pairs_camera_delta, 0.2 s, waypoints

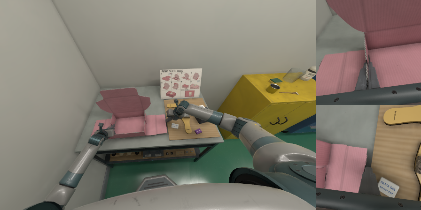R 85 137 920, -34 48 81, 94 17 30, 0. L -387 182 909, -1 -17 99, 99 -10 0, 2. Base. Head -8 50. Camera 836, 0 -64 -77

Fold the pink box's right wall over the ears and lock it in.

R: position x=-2 y=+8 z=+10 rotation rx=-0.2 ry=-0.1 rz=+0.2 grip=+1 | L: position x=-3 y=+9 z=+8 rotation rx=+1.6 ry=+0.1 rz=+0.3 grip=-2 | base forward=+0 left=+0 turn_left=+0.0
